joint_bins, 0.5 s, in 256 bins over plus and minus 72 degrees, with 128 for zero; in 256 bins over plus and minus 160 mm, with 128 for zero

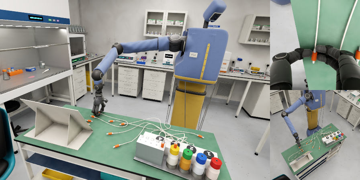R joints 59 75 -82 83 -66 -5 98, 625 -737 2, 1 1 -100, 100 -1 1, 10, tips 0 -19 158, 15 11 160, -15 16 160. Torso joints 921. Base. Camera 1560 -61 718, -86 -32 -38, -37 93 6

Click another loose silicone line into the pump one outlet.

131 130 130 132 123 128 129 0 128 134 126 128 123 126 128 123 126 128 128 128 128
